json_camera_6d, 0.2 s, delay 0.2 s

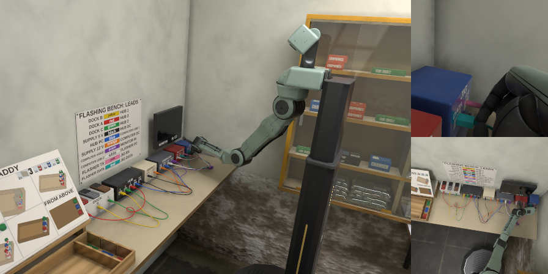R -92 112 2150, -40 63 67, 48 -48 74, 0, tips 21 46 128, 25 64 130, 8 54 76, -13 52 68. Base. Camera 817, 7 -95 -31
{"arm": {"position": [-0.092, 0.112, 2.150], "rotation": [-0.778, -0.619, 0.108, 0.480, -0.476, 0.737], "gripper": 0.000, "thumb": [0.021, 0.046, 0.128], "index": [0.025, 0.064, 0.130], "middle": [0.008, 0.054, 0.076], "ring": [-0.013, 0.052, 0.068]}, "base": [0.000, 0.000, 0.000]}

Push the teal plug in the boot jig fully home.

{"arm": {"position": [-0.092, 0.112, 2.150], "rotation": [-0.780, -0.618, 0.104, 0.477, -0.477, 0.738], "gripper": 0.000, "thumb": [0.022, 0.043, 0.128], "index": [0.024, 0.070, 0.130], "middle": [0.008, 0.052, 0.083], "ring": [-0.013, 0.049, 0.075]}, "base": [0.000, 0.000, 0.001]}
